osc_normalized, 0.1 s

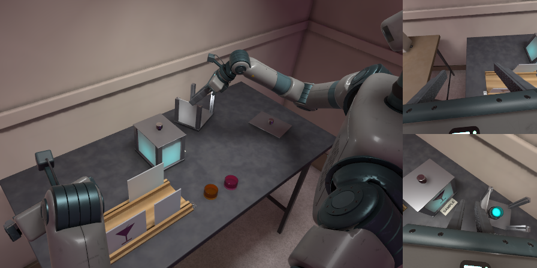R 656 -363 203, 61 9 -79, 14 -99 0, 26. L 646 374 346, 69 -24 -69, -29 -96 4, 128. Camera 204 622 908, 30 -72 -63, -90 -44 8

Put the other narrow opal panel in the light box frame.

[-0.059, 0.135, 0.019, -0.003, 0.006, 0.091, 0.59, 0.000, 0.000, 0.000, 0.000, 0.000, 0.000, -1.00]
